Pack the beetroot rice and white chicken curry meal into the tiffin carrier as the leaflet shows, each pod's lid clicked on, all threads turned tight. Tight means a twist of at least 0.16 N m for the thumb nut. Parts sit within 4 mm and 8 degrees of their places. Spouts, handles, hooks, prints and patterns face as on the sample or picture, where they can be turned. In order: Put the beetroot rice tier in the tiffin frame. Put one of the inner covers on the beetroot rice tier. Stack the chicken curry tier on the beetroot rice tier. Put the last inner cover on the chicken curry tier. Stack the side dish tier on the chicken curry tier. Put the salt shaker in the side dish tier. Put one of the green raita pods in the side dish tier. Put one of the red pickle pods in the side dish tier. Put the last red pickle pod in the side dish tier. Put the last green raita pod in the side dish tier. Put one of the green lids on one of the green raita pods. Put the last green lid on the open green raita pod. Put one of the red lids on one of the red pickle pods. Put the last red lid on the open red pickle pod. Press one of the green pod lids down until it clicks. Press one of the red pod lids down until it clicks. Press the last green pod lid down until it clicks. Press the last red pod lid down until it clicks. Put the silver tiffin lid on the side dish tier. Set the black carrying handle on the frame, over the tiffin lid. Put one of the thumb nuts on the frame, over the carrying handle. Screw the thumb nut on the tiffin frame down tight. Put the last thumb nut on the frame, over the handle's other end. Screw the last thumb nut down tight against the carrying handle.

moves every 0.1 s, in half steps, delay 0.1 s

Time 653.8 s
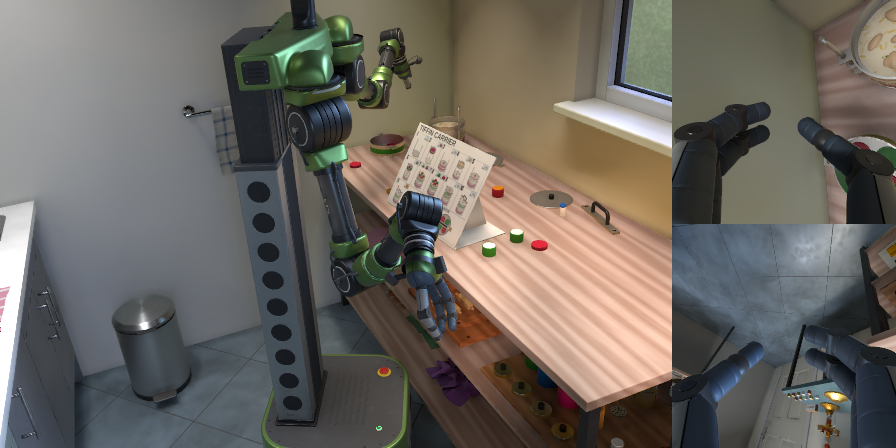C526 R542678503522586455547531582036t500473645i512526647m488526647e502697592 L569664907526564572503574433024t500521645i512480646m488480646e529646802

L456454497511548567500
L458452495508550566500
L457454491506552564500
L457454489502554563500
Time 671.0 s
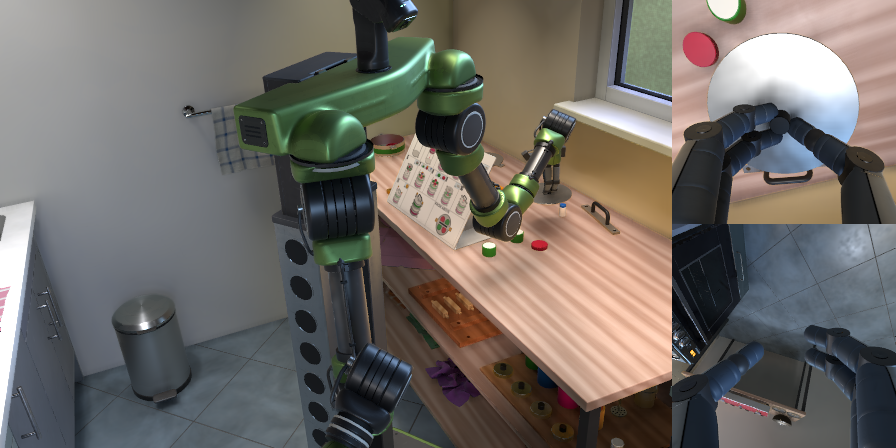C526 R494679387498586450580531551036t500473645i512526647m488526647e501699482 L654702701500600500508500600005t500511643i512486646m488492644e598689632

R497450500e500450500 L498448501e500450500
R497452500e500450503 L498450501e500450500
R498452501e500450503 L497450500e500450500
R498448501e500450500 L497446500e500450500
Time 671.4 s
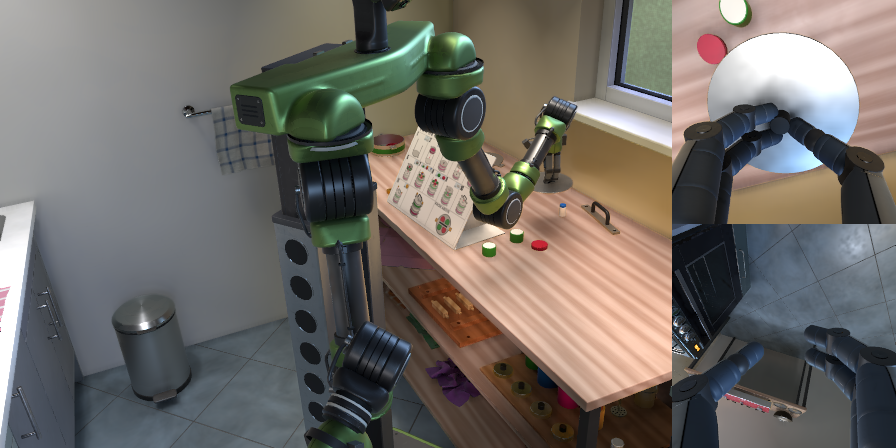C526 R494670387498586450580531551036t500473645i512526647m488526647e501690482 L654693702500600500508500600005t500511643i512486646m488492645e598680632

R497450500e500450500 L497448500e500450500
R497450500e500450500 L499448498e500450500
R497450500e500450500 L497448500e500450500
R496448501e500450500 L497448500e500450500
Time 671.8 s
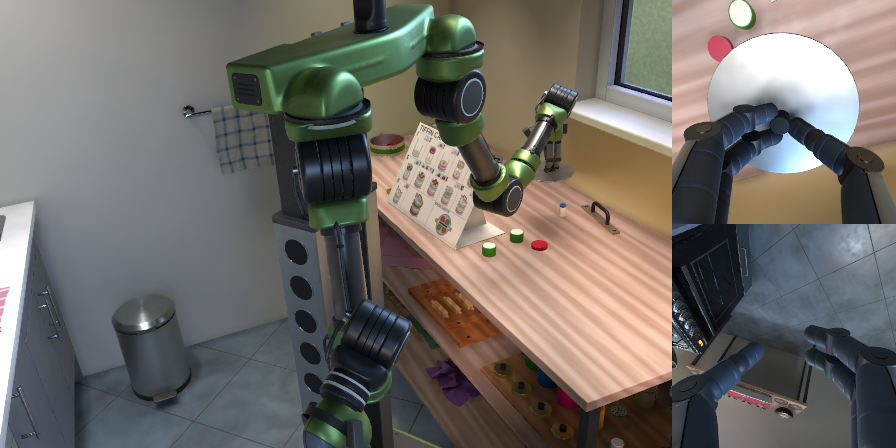C526 R494661387498586450580531551036t500473645i512526647m488526647e501681482 L654684701500600500508500600005t500511643i512486646m488492645e598671632

R496450501e500450500 L497448500e500450500
R496452501e500450503 L497450500e500450500
R497450500e500450500 L497448500e500450500
R497450500e500450500 L498448501e500450500
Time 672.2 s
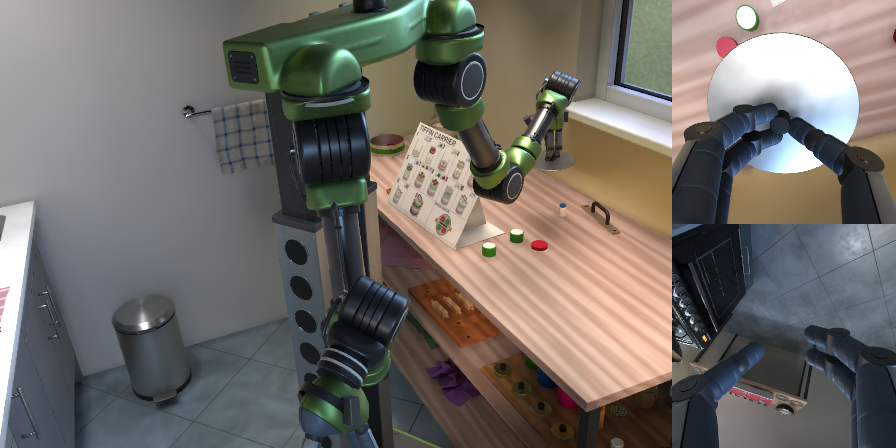C526 R494652388498586450580531551036t500473645i512526647m488526647e501672482 L654675701500600500508500600005t500511643i512486646m488492645e598662632

R499452498e500450500 L498450501e500450500
R497452500e500450503 L497450500e500450500
R497454500e498450504 L497452500e499452498
R496460501e499452508 L497458500e496452495
